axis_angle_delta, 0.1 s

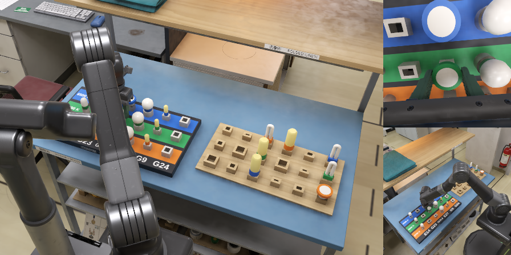R 551 321 931, 0 0 -100, -1 -100 0, 49. Base. Camera -411 -335 1997, 66 25 -71, 36 -93 1

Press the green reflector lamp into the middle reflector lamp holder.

position: 0.0 -0.1 0.3; rotation: -0.82 0.54 -0.18 0.2; gripper: 3.9
base: 0.0 0.0 0.0
